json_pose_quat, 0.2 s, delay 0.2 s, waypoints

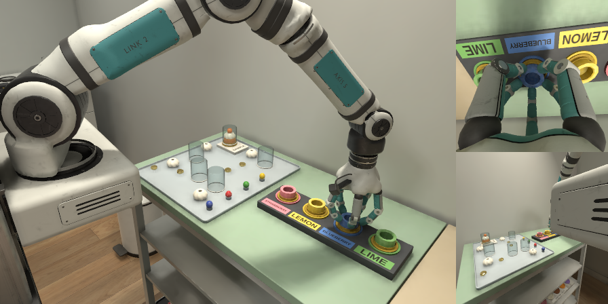R 630 -255 58, 0 0 -100, 79 62 0, 39, tips 0 -28 146, 27 -9 146, 16 23 147, -16 22 146, -26 -9 146. Base. Camera -27 -618 581, 54 71 -45, 80 -60 0
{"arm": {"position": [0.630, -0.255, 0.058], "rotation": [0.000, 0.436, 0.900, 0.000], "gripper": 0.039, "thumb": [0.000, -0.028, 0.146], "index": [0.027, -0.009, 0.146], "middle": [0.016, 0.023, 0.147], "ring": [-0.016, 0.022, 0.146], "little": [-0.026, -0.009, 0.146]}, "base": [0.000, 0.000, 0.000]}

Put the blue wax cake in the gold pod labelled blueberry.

{"arm": {"position": [0.630, -0.255, 0.057], "rotation": [-0.003, 0.431, 0.902, -0.001], "gripper": 0.040, "thumb": [0.000, -0.029, 0.146], "index": [0.028, -0.009, 0.146], "middle": [0.017, 0.023, 0.147], "ring": [-0.016, 0.022, 0.147]}}
